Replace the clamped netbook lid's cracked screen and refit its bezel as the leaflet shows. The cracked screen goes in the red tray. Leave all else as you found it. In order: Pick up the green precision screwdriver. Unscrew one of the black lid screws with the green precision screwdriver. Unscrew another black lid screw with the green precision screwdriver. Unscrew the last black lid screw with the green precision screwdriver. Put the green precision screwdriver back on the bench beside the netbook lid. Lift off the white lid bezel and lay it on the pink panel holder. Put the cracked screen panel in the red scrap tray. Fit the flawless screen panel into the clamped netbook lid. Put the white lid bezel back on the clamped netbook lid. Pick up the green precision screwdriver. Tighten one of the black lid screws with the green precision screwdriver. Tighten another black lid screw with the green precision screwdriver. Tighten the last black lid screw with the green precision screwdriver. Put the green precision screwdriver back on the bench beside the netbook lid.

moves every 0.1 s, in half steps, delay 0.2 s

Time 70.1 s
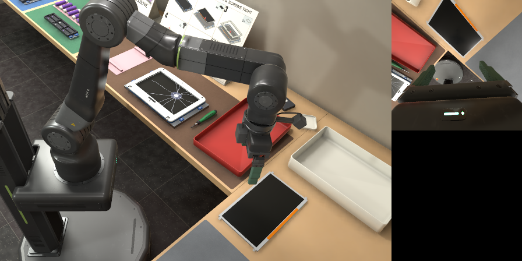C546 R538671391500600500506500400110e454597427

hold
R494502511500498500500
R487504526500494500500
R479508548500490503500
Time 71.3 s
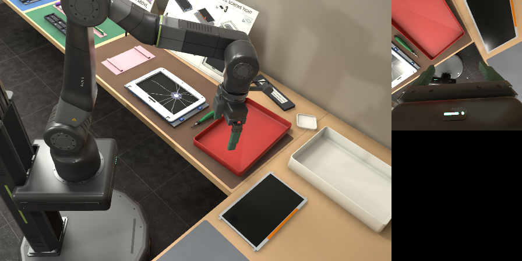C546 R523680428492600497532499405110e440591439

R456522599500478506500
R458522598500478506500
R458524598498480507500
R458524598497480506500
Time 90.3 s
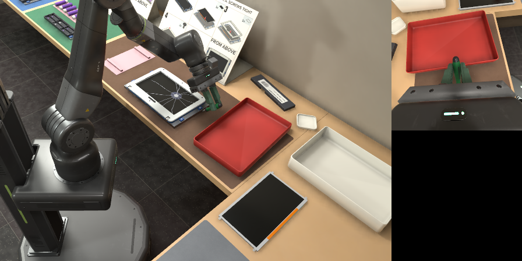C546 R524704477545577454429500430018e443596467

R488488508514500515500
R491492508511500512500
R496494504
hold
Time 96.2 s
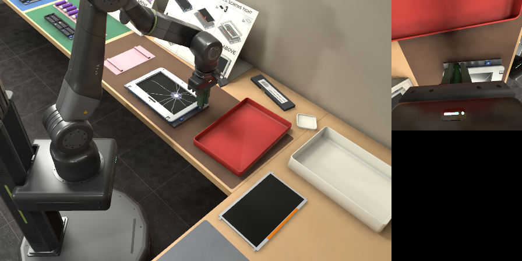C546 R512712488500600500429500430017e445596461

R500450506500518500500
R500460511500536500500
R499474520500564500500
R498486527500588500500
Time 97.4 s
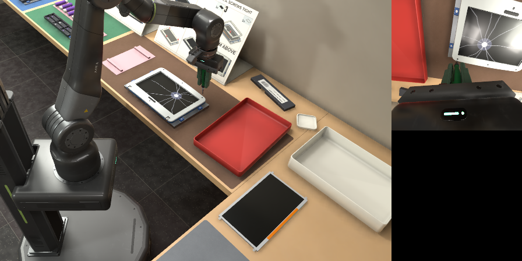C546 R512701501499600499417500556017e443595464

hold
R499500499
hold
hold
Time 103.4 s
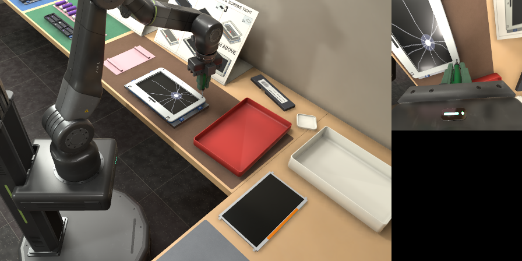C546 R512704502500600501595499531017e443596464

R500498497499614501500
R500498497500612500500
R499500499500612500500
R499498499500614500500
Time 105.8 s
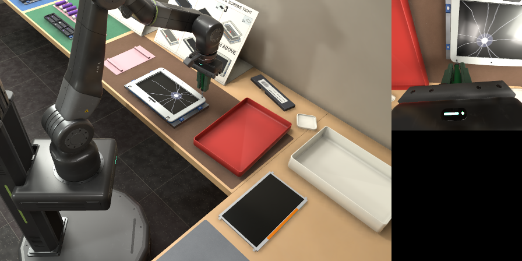C546 R512705501499600499420500560017e444596465

R501510499500384500500
R500510500500382500500
R500510500499380499500
R500510500500382500500
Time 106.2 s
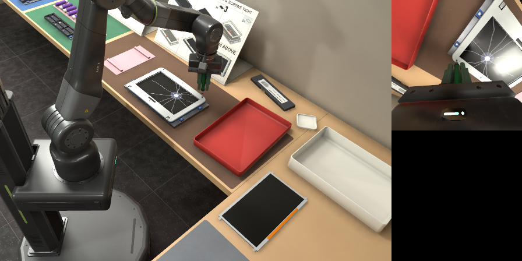C546 R512705501500600499402500483017e444596465

R499510499500382500500
R499510499500380500500
R499510499500380500500
R497510500499382501500
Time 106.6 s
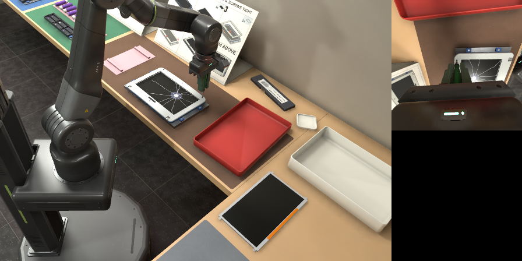C546 R512705501502600500452501412017e443596465

R497510500499382501500
R497510500499380501500
R497510500499380501500
R497510500500382500500
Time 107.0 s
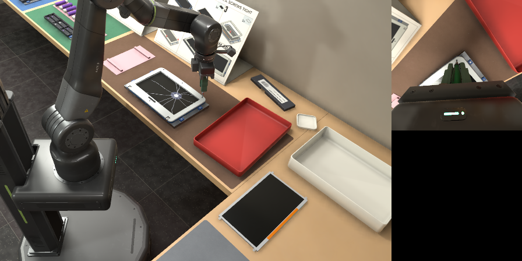C546 R513705502502600501539500408017e443596464

R496510498500382500500
R496510498499382501500
R497510497499382501500
R497510497499380501500
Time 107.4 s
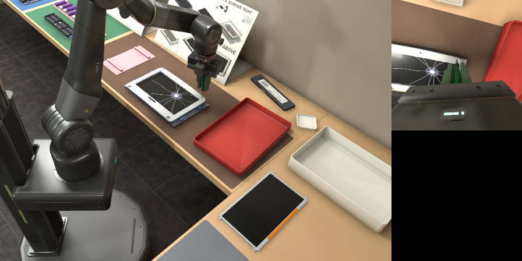C546 R512705502501600502593499462017e443596464

R497510497500380500500
R497510497500382500500
R497510497499382499500
R497510497499382499500
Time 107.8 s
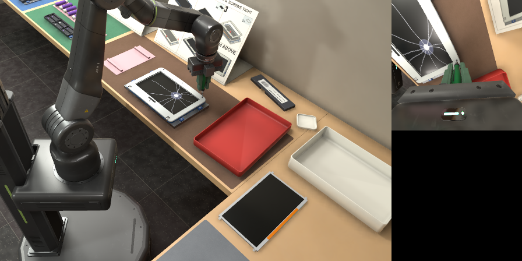C546 R512705502499600502581499558017e444596464

R499510496499382501500
R499510496499380501500
R499510496500380500500
R500510497500390500500
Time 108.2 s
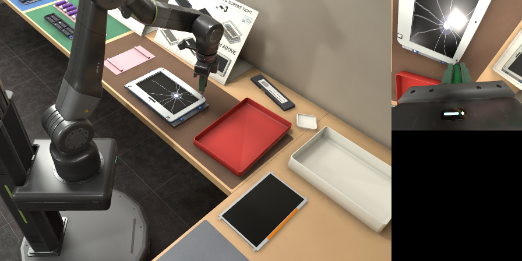C546 R512705502499600501505500600017e444596465

R500510497500432500500
R499510499500474500500
hold
hold
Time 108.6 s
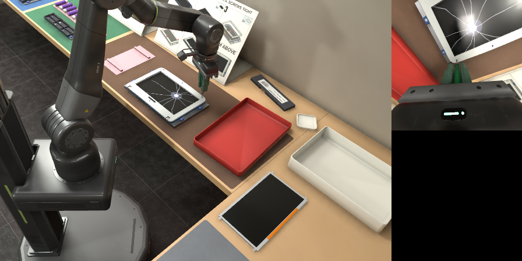C546 R512705502499600500455499589017e444596465

hold
R499502499500504500500
R499494499500518500500
R499494499500556500500
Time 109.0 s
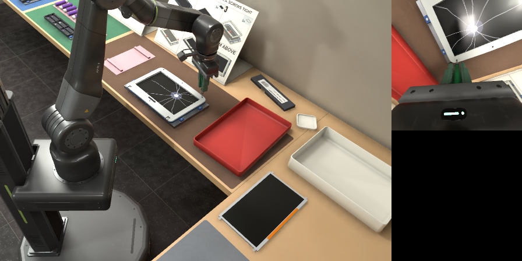C546 R512705502499600500456500590017e444596465

R499496499500594500500
R499498499500610500500
R500498500500612500500
R500498500500612500500
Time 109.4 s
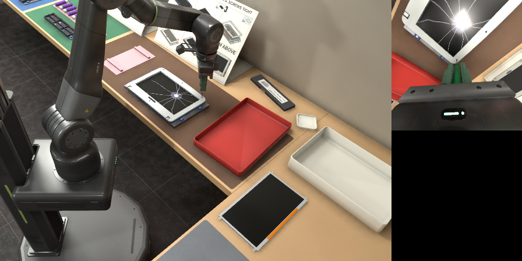C546 R512704502499600501516500599017e444596464

R499498499500614500500
R499498499500614500500
R499500499500614500500
R500500497501614501500
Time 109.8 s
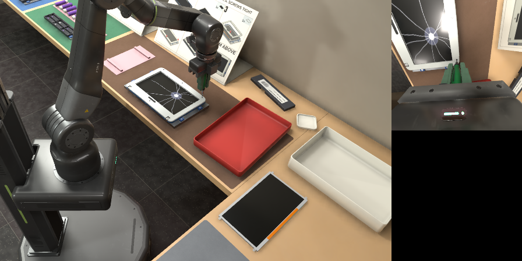C546 R512704502500600501580499560017e443596464

R500498497501612501500
R499498499500612500500
R499498499500614500500
R499500499500614500500
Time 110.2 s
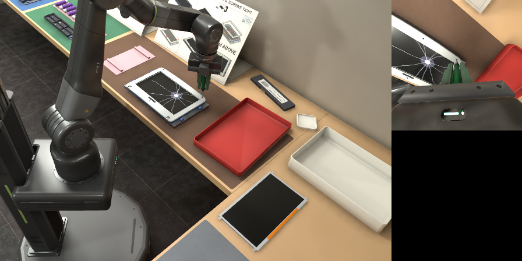C546 R512704502501600501594500467017e443596464

R499500499501614501500
R500498500501614501500
R500498497500614500500
R499500499500614500500
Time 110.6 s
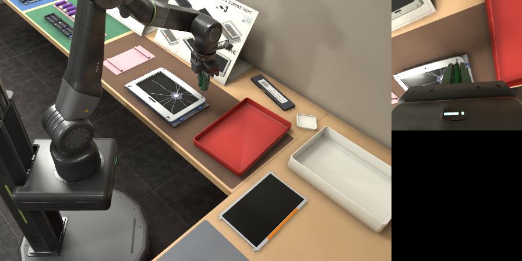C546 R512704502501600501534500406017e443596464

R499498499500614500500
R499498499500612500500
R497498497500612500500
R497498497500614500500
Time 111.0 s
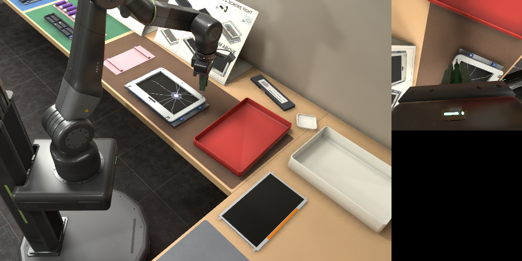C546 R512704502501600499450500414017e443596464

R500498497500614500500
R499500499501614499500
R499500499501614499500
R497498497500612500500
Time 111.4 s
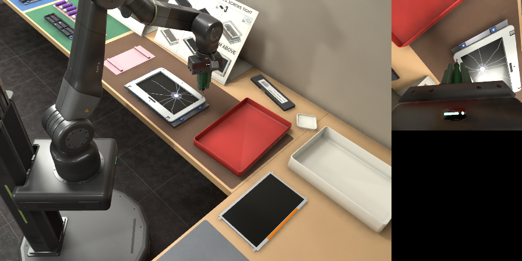C546 R512704502500600499401500484017e444596465

R497500497500606500500
R499506499500574500500
R499512499500536500500
R499510499
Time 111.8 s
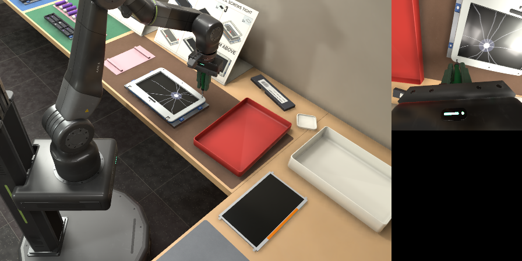C546 R512705501499600499416500555017e444596465

R499510499500502500500
hold
hold
hold
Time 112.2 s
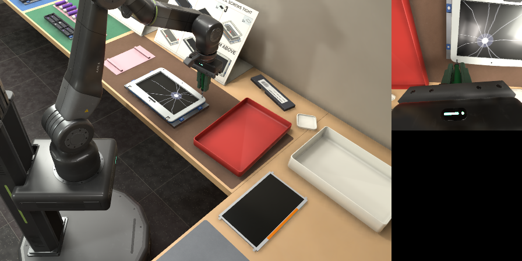C546 R512705501499600499420500560017e444596465

R499510499500450500500
R499510499500400500500
R499510499500384500500
R500510500500382500500
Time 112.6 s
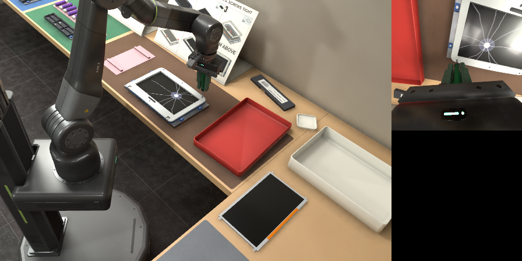C546 R512705501500600499404501527017e444596465

R500510500499380501500
R499510499499380501500
R499510499500382500500
R499510499500382500500
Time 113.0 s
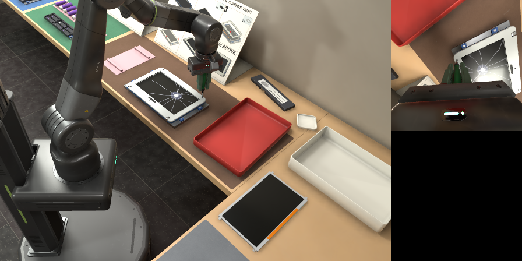C546 R513705502501600499419500441017e444596465

R499510499499382501500
R499510499499380501500
R499510499499380501500
R499510499500382500500
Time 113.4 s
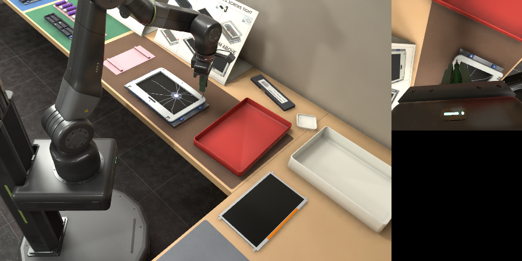C546 R513705502502600500484501401017e443596464

R497510497500382500500
R497510497499382499500
R499510499497382500500
R499510499497380500500
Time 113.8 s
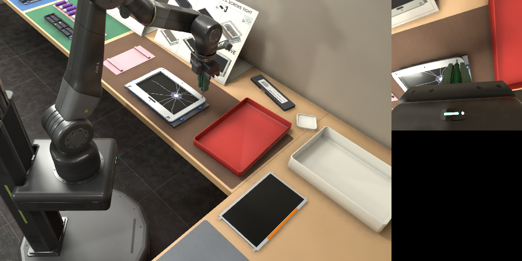C546 R512705502501600502575500434017e443596464

R497510497499380499500
R497510497500382500500
R500510497500382500500
R500510497500380500500
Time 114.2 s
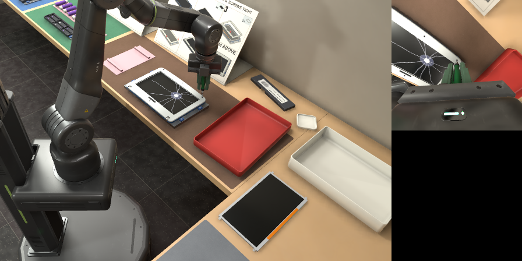C546 R512705502500600502599500517017e444596464

R500510497499380499500
R500510497499382499500
R500510497500382500500
R500510497500382500500
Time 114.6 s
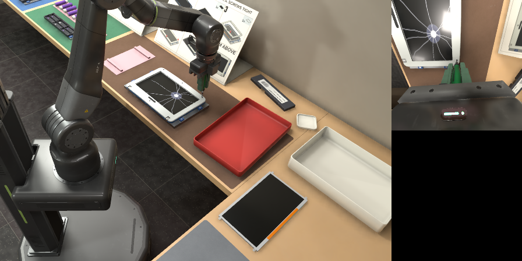C546 R512705502499600501548500588017e444596465

R500510497501382499500
R500510497501388499500
R499510499500430500500
hold
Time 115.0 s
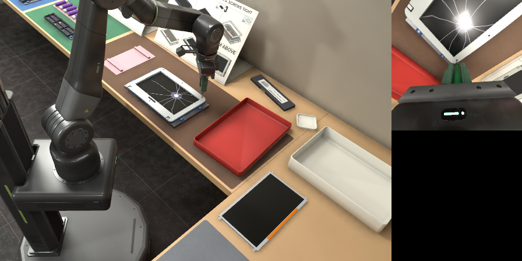C546 R512705501499600500473500596017e444596465

R499510499500494500500
hold
hold
R499502499500504500500
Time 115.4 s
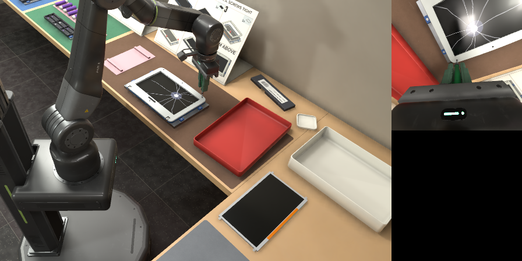C546 R512705501499600500454500589017e444596465

R499496499500518500500
R500494500500556500500
R500494500500594500500
R499498499500610500500
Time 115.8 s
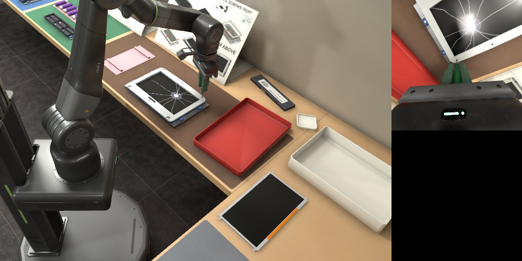C546 R512704502499600500474500597017e444596465

R499498499500612500500
R499498499500612500500
R499498499500614500500
R499498499500614500500
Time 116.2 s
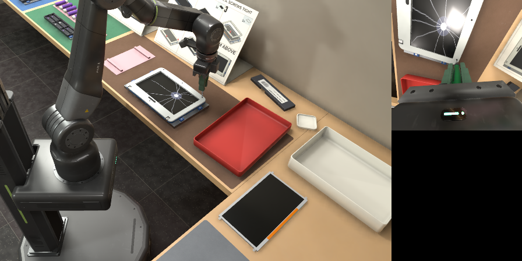C546 R512704502499600501556500583017e444596464

R499498499500614500500
R499500499500614500500
R499500499500614500500
R499500499500612500500
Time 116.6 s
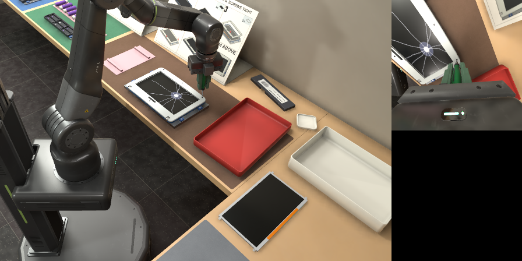C546 R512704502500600501600500509017e443596464

R500498500500612500500
R500498500501614501500
R500500497501614501500
R499500496500614500500
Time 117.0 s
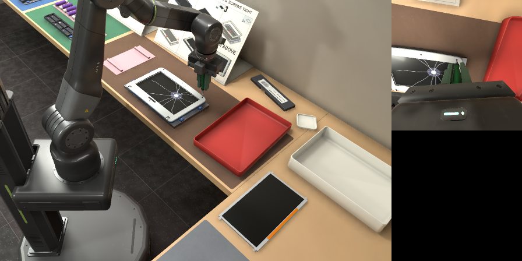C546 R512704502501600501571500430017e443596464

R499498499500614500500
R499498499500614500500
R499498499500614500500
R499498499500612500500
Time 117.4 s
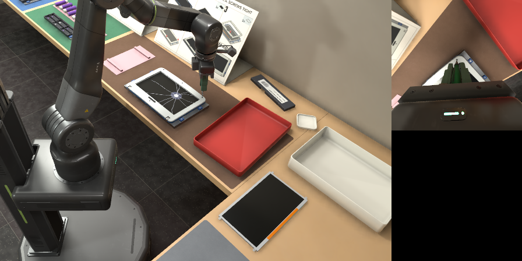C546 R513704502501600500491500400017e443596464

R497498497500612500500
R499500496500614500500
R499500499500614500500
R499498499500614500500
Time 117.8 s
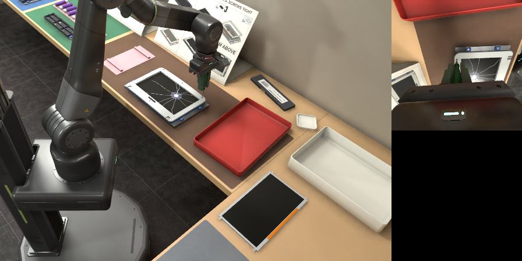C546 R512704501500600499418500443017e443596465

R499498499501614499500
R499498499501614499500
R497500497500606500500
R497506497500572500500
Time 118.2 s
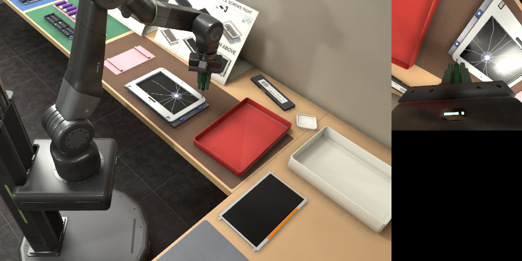C546 R512704502500600499404500527017e444596465

R499512499500536500500
R499510499
R499510499500502500500
hold
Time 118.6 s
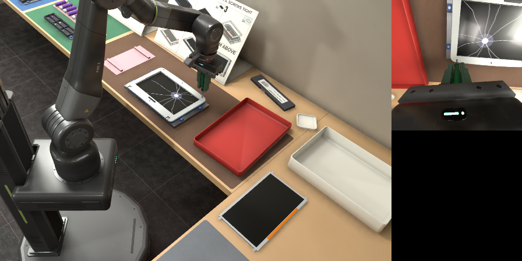C546 R512705501499600499419500559017e444596465

hold
R499510499500450500500
R500510500500400500500
R500510500500384500500
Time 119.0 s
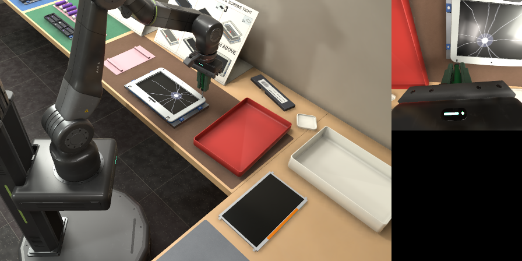C546 R512705501500600499417500555017e444596465

R500510500500382500500
R499510499500380500500
R499510499500380500500
R499510499500382500500
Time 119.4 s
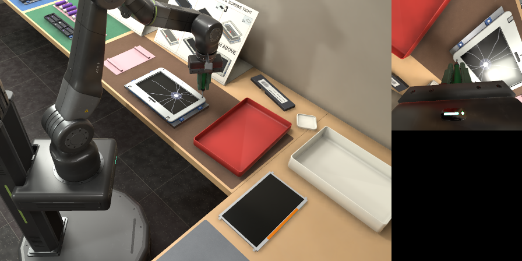C546 R512705502501600499408501461017e444596465

R499510499497382500500
R499510499497380500500
R499510499499380501500
R499510499500382500500
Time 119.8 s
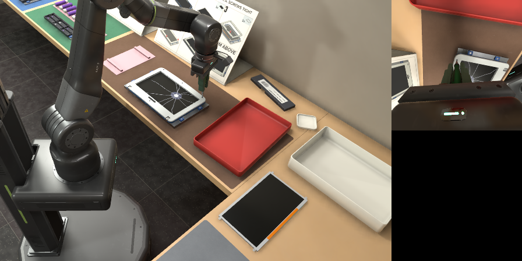C546 R512705502502600500473500404017e443596465

R499510499500382500500
R499510499499382501500
R499510499497382500500
R499510499499380499500
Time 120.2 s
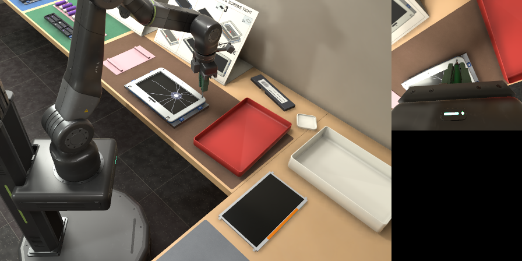C546 R512705502501600502558501419017e443596464

R499510499500380500500
R499510499500382500500
R499510499499382499500
R499510499499382499500
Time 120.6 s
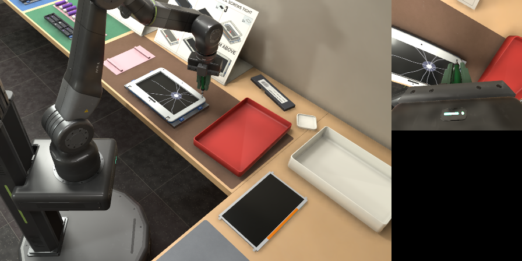C546 R512705502500600502600500495017e444596464

R500510497500380500500
R500510497500380500500
R500510497501382499500
R500510497501382499500
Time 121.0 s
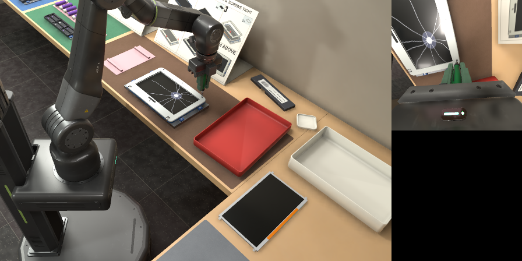C546 R512705502499600501574500567017e444596465

R500510497499382499500
R500510497499380499500
R500510497500388500500
R500510497500432500500
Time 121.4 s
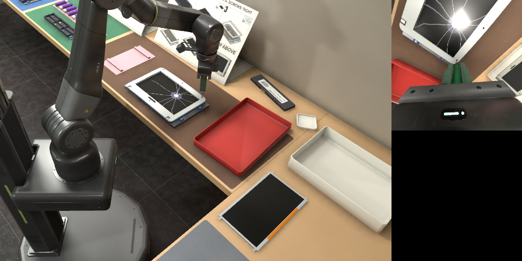C546 R512705502499600500483500598017e444596465

R500510500500476500500
hold
hold
R500502500500504500500
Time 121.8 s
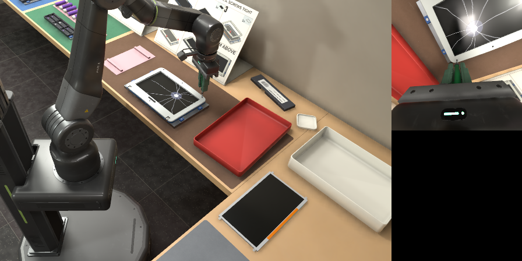C546 R512705501499600499455500589017e444596465

R500496500500516500500
R500494500501554499500
R499494499501594499500
R497496497500610500500
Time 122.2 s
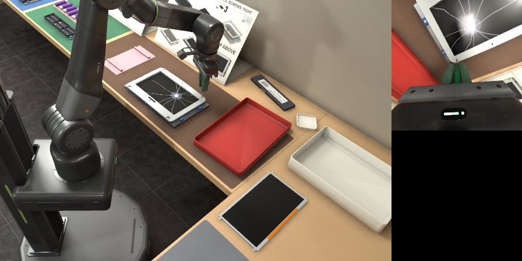C546 R512704502499600500474500596017e444596465

R499498499500612500500
R500500500500614500500
R499500499500614500500
R499498499500614500500
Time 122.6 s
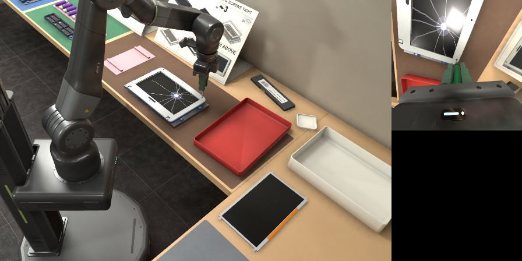C546 R512704502499600501556500583017e444596464

R499498499500614500500
R499500499501614501500
R499500499501612501500
R500498497500612500500
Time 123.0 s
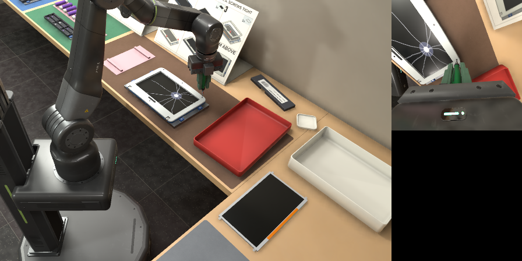C546 R512704502500600502600500509017e443596464

R500498497500614500500
R499498499500614500500
R499498499500614500500
R499500499500614500500
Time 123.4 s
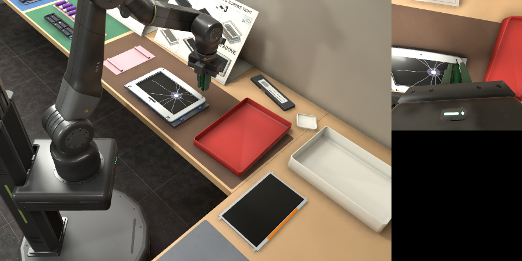C546 R512704502501600501571500430017e443596464

R499500499501614501500
R499498499501614501500
R500498497500614500500
R499500499500612500500
